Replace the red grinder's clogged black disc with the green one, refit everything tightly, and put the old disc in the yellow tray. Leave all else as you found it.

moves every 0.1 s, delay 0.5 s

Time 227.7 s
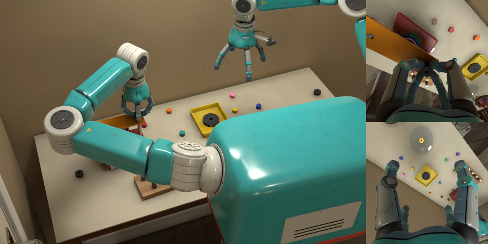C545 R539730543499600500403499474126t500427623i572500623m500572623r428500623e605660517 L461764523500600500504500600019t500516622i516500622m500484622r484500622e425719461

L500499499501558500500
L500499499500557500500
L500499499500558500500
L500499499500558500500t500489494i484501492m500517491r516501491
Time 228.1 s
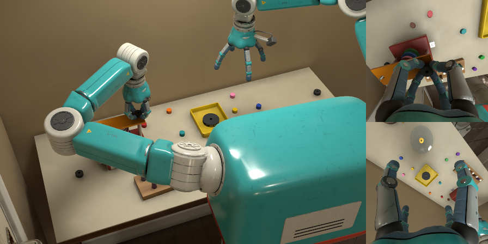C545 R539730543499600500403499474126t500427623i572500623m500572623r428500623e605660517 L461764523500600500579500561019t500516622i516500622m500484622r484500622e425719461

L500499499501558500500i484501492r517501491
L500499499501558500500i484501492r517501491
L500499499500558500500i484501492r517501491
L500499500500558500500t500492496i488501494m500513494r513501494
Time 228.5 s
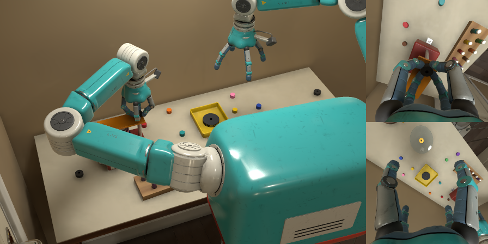C545 R539730543499600500403499474126t500427623i572500623m500572623r428500623e605660516 L461764523500600500598500481019t500516622i516500622m500484622r484500622e425720461

L500499500500558500500t500497499i496500498m500505498r504500498e500498500
L500499499500550500500t500501500i501500500m500499500r499500500
L500499499500510500500t500502500i502500500m500498500r498500500
L500500500500466500500t500503500i503500500m500497500r497500500
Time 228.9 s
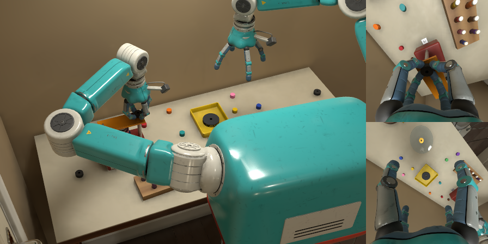C545 R539730543499600500403499474126t500427623i572500623m500572623r428500623e605660516 L461764523500600501549500413019t500516622i516500622m500484622r484500622e425721461

L500499500500446500500t500503500
L500498499500443500500i502500500m500498500r498500500
L501498499500441500500t500502500i502500500m500498500r498500500
L501499499500442500500t500502500i502500500m500498500r498500500
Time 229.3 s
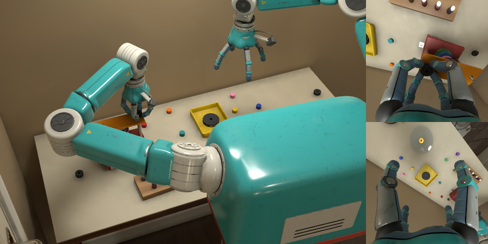C545 R539730543499600500403499474126t500427623i572500623m500572623r428500623e605659517 L461764523500600500478500402022t500517622i518500622m500482623r482500622e425720461

L500499499500441500500i502500501r498500501
L500498499500442500500m500498501r498500501
L500498499500442500500t500501501
L500499499500442500500i501500500
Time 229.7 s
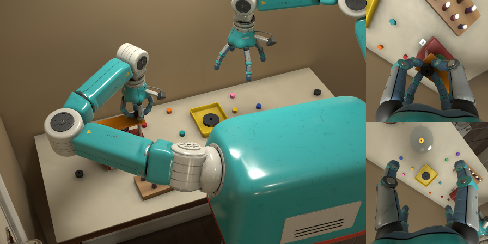C545 R539730543499600500403499474126t500427623i572500623m500572623r428500623e605659517 L461764523500600500561500421028t500521622i521500622m500479623r480500622e425720461

L500499499500442500500r499500500
L501499499500442500500
L501499500500442500500
L500499500500442500500e500495501
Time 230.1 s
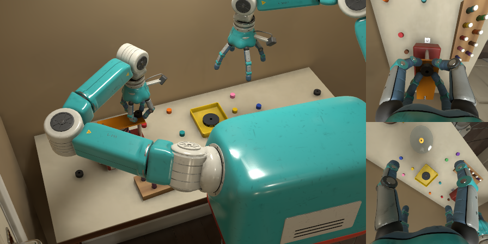C545 R539730543499600500403499474126t500427623i572500623m500572623r428500623e605659517 L461764523500600500600500497032t500522623i523500623m500477623r478500623e425720461

L500498499500442500500
L500498499500442500500
L501499499500442500500
L500499499500442500500
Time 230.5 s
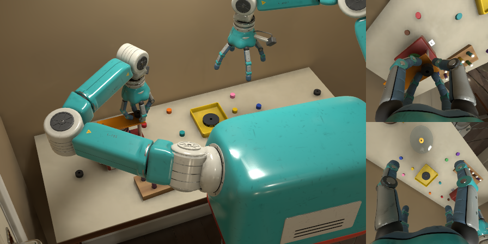C545 R539730543499600500403499474126t500427623i572500623m500572623r428500623e605659517 L461764523500600500575500566033t500523623i523500623m500477623r477500623e425720461

L500499499500441499500
L500498499500442499500
L500498499499442500500
L501499499499442500500
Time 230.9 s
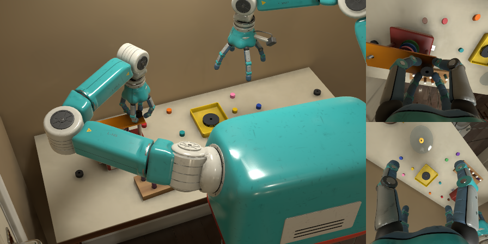C545 R539730543499600500403499474126t500427623i572500623m500572623r428500623e605660516 L461764523500600500498500600033t500523623i523500623m500477623r477500623e425718460

L501499500500442500500
L500498499500442500500t500495500i496500500m500505500r504500500
L500498499500441500500t500494500i495500500m500506500r505500500
L500499499500445500500t500494500i495500500m500506500r505500500
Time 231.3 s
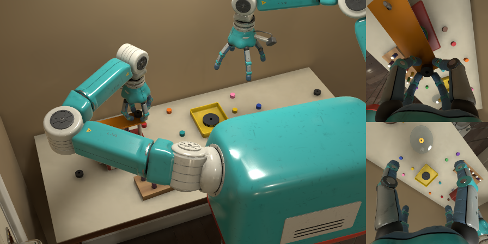C545 R539730543499600500403499474126t500427623i572500623m500572623r428500623e605660516 L461764523500600500422500563033t500523623i523500623m500477623r477500623e425718460

L500499500500466500500i495500500r505500500
Lt500495497i494500497m500508496r507500497
L501499499500498500500t500490495i486500493m500516492r514500493
Lt500487493i482500490m500520489r517500490
